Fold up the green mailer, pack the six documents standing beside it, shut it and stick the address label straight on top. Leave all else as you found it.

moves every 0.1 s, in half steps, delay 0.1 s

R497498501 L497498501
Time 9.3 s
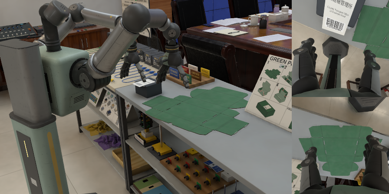C522 R523631611500600500424500565126t500425645i523574647m500574647r477574647e489546545 L473648687500600500576500435126t500576645i523426647m500426647r477426647e402560706

Li500498499r500498499
Li500490495r500490495
R496498498 Li500486493r500486493
L496498498i500480489r500480489
Li500485491r500485491
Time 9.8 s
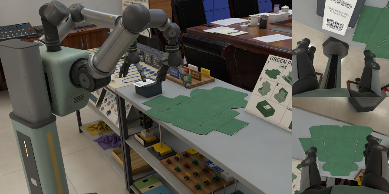C522 R523631611500600500424500565126t500425645i523574647m500574647r477574647e489546545 L473648687500600500576500435126t500576645i523412640m500426647r477412640e402560706

Li500487491r500487491
Li500492493r500492493
Li500494495r500494495
hold
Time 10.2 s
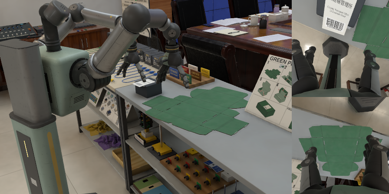C522 R523631611500600500424500565126t500425645i523574647m500574647r477574647e489546545 L473648686500600500576500435126t500576645i523397629m500426647r477397629e402560706

Ri500503499r500503499
Ri500511495r500511495
Ri500517491r500517491
Ri500519489r500519489
Ri500516489r500516489
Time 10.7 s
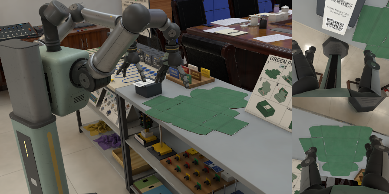C522 R523631611500600500424500565126t500425645i523586641m500574647r477586641e489546545 L473648686500600500576500435126t500576645i523397629m500426647r477397629e402560706

Ri500512491r500512491
Ri500508493r500508493
Ri500505496r500505496
hold
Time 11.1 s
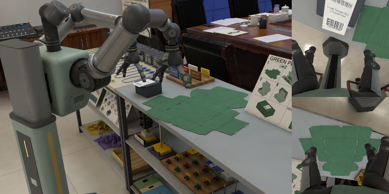C522 R523631611500600500424500565126t500424645i523601630m500574647r477601630e489546545 L473648686500600500576500435126t500576645i523397629m500426647r477397629e402560706

R497494501 L497496501
R497484501e503486504 L497486501e503488499
R496472500e503472504 L497472501e503474499
R496460498e503462504 L496460498e503464499
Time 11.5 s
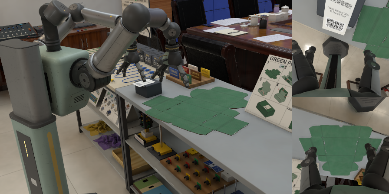C522 R524629612500600500424500565126t500424645i523603629m500574647r477603629e488543545 L473646687500600500576500435126t500576645i523397629m500426647r477397629e402557706

R496450498e500458504 L496452498e502458496
R497446501e498454504 L496446498e500454496
R497454501e500458504 L496454500e501460498
R497458501e503460504 L497460501e503464499
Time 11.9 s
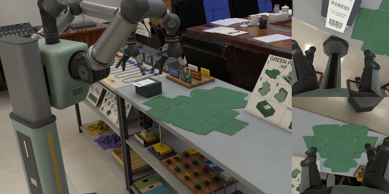C522 R523619611500600500424500565126t500424645i523603629m500574647r477603629e488533545 L473635686500600500576500435126t500576645i523397629m500426647r477397629e402547705

R498458499e503460504 L497460501e503462499
R496458498e503458504 L498458499e504460497
R496458498e503458504 L498456499e503460499
R496458500e503458504 L496458498e503462499
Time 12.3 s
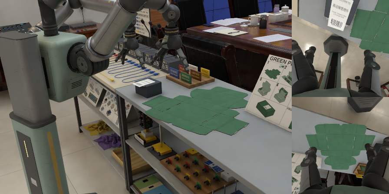C522 R524610611500600500424500565126t500424645i523603629m500574647r477603629e488524545 L473627686500600500576500435126t500576645i523397629m500426647r477397629e402538705

R496458500e503460504 L496458500e503462499
R497456501e503458504 L497458501e503460499
R497456501e503458504 L497458501e503460499
R496458500e503460504 L498460499e503460499
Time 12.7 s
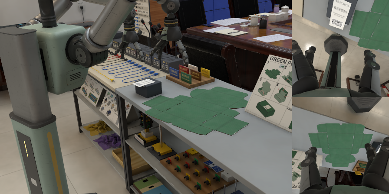C522 R524600611500600500424500565126t500424645i523603629m500574647r477603629e488515545 L473617687500600500576500435126t500576645i523397629m500426647r477397629e402529706

R496462500e505460503 L496462498e503462499
R496472498e508466502 L496472500e505468503
R498484499e508480502 L496484500e504482502
R497494501
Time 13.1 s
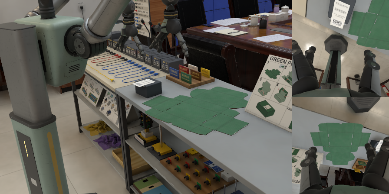C522 R523594611500600500424500565126t500424645i523603629m500574647r477603629e489508544 L473611686500600500576500435126t500576645i523397629m500426647r477397629e402522706

L497498501
hold
hold
hold
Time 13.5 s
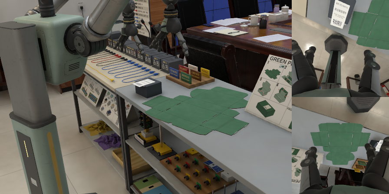C522 R523594611500600500424500565126t500424645i523603629m500574647r477603629e489508545 L473611687500600500576500435126t500576645i523397629m500426647r477397629e402522706

B500498500
B499493500
B497485500
B496478500
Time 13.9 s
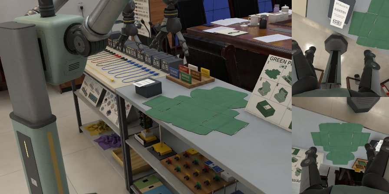C522 R524594611500600500424500565126t500424645i523603629m500574647r477603629e491509542 L474611686500600500576500435126t500576645i523397629m500426647r477397629e404522703

B495470500
B494464500
B493458500
B493454500
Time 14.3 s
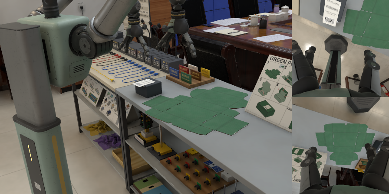C522 R534594599500600500424500565126t500424645i523603629m500574647r477603629e501509530 L483611674500600500576500435126t500576645i523397629m500426647r477397629e414522691

B492449500
B491445500
B490441500
B490439500
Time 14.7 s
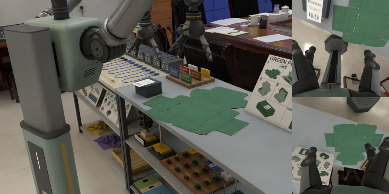C522 R549594582500600500424500565126t500424645i523603629m500574647r477603629e516509512 L498611657500600500576500435126t500576645i523397629m500426647r477397629e430522673

B490437500
B490438500
B490437500
B490439500
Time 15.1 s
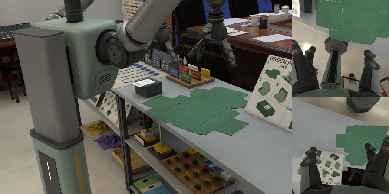C522 R569594557500600500424500565126t500424645i523603629m500574647r477603629e534508491 L518611633500600500576500435126t500576645i523397629m500426647r477397629e448522652

B491441500
B491444500
B491448500
B492452500
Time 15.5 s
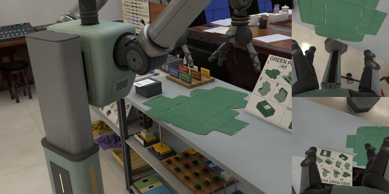C522 R585594538500600500424500565126t500424645i523603629m500574647r477603629e550508472 L535611614500600500576500435126t500576645i523397629m500426647r477397629e464522633

B493458500
B494464500
B495471500
B496476500
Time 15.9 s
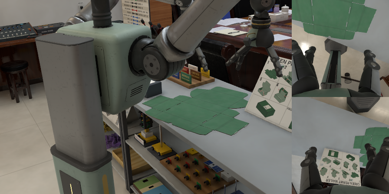C522 R596594526500600500424500565126t500424645i523603629m500574647r477603629e561508459 L545611601500600500576500435126t500576645i523397629m500426647r477397629e474522621

B498484500
B499492500
hold
hold
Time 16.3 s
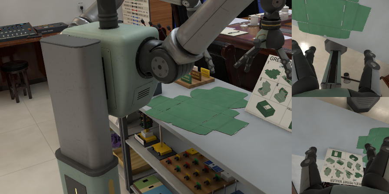C522 R599594522500600500424500565126t500424645i523603629m500574647r477603629e564508456 L548611597500600500576500435126t500576645i523397629m500426647r477397629e477522617

hold
hold
hold
hold
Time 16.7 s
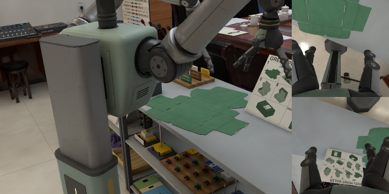C522 R598594523500600500424500565126t500424645i523603629m500574647r477603629e564508456 L548611598500600500576500435126t500576645i523397629m500426647r477397629e477522617

hold
hold
Rt500502500m500499500 L474512523500470500500t500498500m500502500e483498516
Rt500505500m500495500 L454526543500438500500t500495500m500505500e466506538
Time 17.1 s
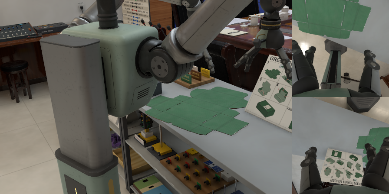C522 R598594523500600500424500565126t500425645i523603629m500574647r477603629e564508456 L547611598500600500578500437126t500575645i523397629m500426647r477397629e476522618

Rt500508500m500492500 L445532552500426500500t500492500m500508500
Rt500510500m500490500 L442532553500426500500t500490500m500510500
Rt500510500m500490500 L446532550500428500500t500490500m500510500e457518547
Rt500509500m500490500 L445532552500426500500t500491500m500510500e455510537
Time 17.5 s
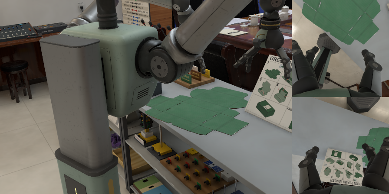C522 R598594523500600500424500565111t500434645i523603629m500563647r477603629e564509456 L536618609500600500599500487111t500566645i523397629m500437647r477397629e466526630

Rt500507499m500490499 L448530551500426500500t500493500m500510500e457516538
Rt500506499m500489499 L446532550500426500500t500494500m500511500
Rt500506500m500489500 L446534550500426500500t500494499m500511500
Rt500507500m500489497 L448536550499426502500t500493499m500511496
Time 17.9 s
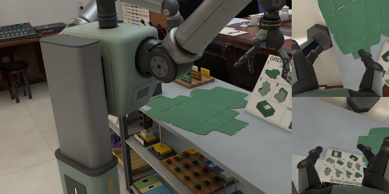C522 R598594523500600500424500565090t500443645i523603629m500550646r477603629e564508456 L525626620500600500591500542090t500557646i523397629m500449647r477397629e455532639

Rt500508500m500489492 L452538547497428501500t500492499m500511491
Rt500509500m500489488 L456542544497428501500t500492500m500511488
Rt500509497m500490487 L458548541497428501500t500491498m500510488e460538528
Rt500509494m500496493 L461552538496428500500t500491494m500504493e462540525
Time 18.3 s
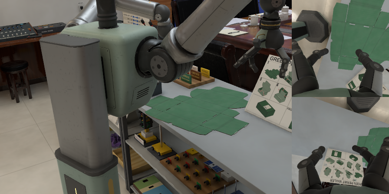C522 R598594523500600500424500565066t500451645i523603629m500535637r477603629e564509456 L515635630500600498555502583066t500549645i523397629m500465637r477397629e445540646

Rt500509491m500497496 L462554536494426499500t500491491m500503496e459546526
Rt500509489m500498499 L464556537493426501500t500491488m500502498
Rt500509488 L465556536493428501500t500491489m500502499
Rt500507496i500499501m500497499r500499501 L465558536494428499500t500493496m500503499
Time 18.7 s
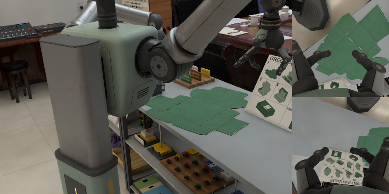C522 R598594523500600500424500565049t500464635i523603629m500530631r477603629e564508456 L507647638502600493502507600049t500536635i523397629m500470631r477397629e436551652

Rt500507501i500496504m500486495r500496504 L465556536494430499500t500493501i500503502m500514495r500503502
Rt500497501i500499500m500499500r500499500 L466556534494430499500t500503501i500501500m500500501r500501500
Rt500499497i500501499m500503501r500501499 L468554530494436499500t500501497i500499499m500497501r500499499
Rt500500497m500507502 L472552526494444499500t500500497
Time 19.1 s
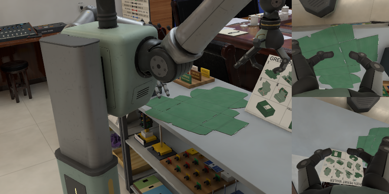C522 R598594523500600500424500565038t500468631i523600631m500524629r477600631e564508456 L500660646507599491452511587039t500532632i523399630m500475629r477399630e426561654

Rt500501498 L479548518496460500500
L488546509498476499500
L495542504500490500500
L497534501
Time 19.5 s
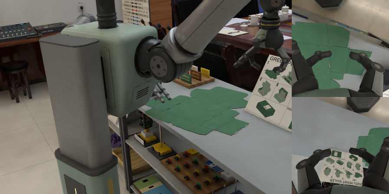C522 R598594523500600500424500565043t500469629i523603629m500529630r477603629e564508456 L496671649509599490431514571042t500531629i523397629m500471630r477397629e424568655

L498520499
L498506499501500498500
hold
hold
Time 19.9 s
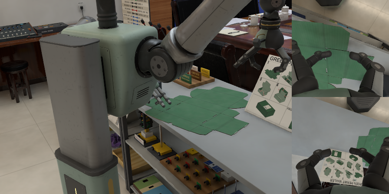C522 R598594523500600500424500565043t500469629i523603629m500529630r477603629e564508456 L496675650509599490431514571042t500531629i523397629m500471630r477397629e424570655

hold
hold
L499498497
R497498496 L497496496
hold
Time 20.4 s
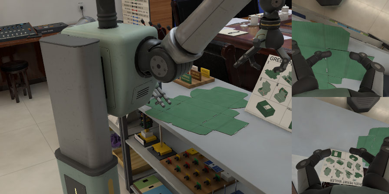C522 R598594523500600500424500565043t500469629i523603629m500529630r477603629e564508455 L496674649510599490431514571042t500531629i523397629m500471630r477397629e424570655

hold
hold
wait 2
R499500497502502501500
R500502496504504502500
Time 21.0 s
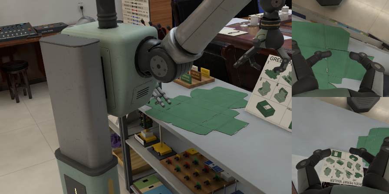C522 R598594522500600501425499566043t500469629i523603629m500529630r477603629e564509455 L496674649510599490431514571042t500531629i523397629m500471630r477397629e424570655

R502506492506506501500
R506510489508508502500
R507516488511510506500
R507520488512512507500
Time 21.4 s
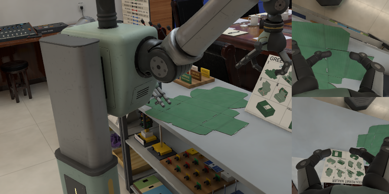C522 R600597521497600507429493570043t500469629i523603629m500529630r477603629e565514450 L496674649510599490431514571042t500531629i523397629m500471630r477397629e424570655

R508526489514512508500e511538467
R506532492516514509500
R503538495518514509500
R499544502518514512500
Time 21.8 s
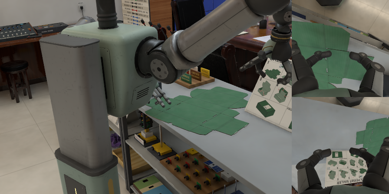C522 R601605520491597521438478575043t500469629i523603629m500529630r477603629e568525441 L496674649510599490431514571042t500531629i523397629m500471630r477397629e424570655

R497550510519514515500
R491556520521514516500e528582474
R484558530520512518500e531590480
R476560541519510519500e534594491
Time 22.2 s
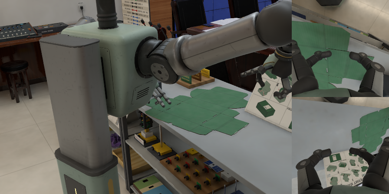C522 R600616524482592534448461576043t500469629i523603629m500529630r477603629e574542434 L496674649510599490431514571042t500531629i523397629m500471630r477397629e424570655

R468562555519508519500e537600499
R461560568519504519500e538602514
R451558578516502520500e541602524 L497500501
R443552585514498521500
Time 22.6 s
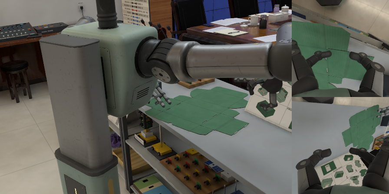C522 R590631541468582548460442571043t500469629i523603629m500529630r477603629e582563436 L496674649510599490431514571042t500531629i523397629m500471630r477397629e424570655

R431546595513494518500e544594553
R421540601511492517500e545588569
R412530605508488515500e541570581
R405524601507486513500e539560592
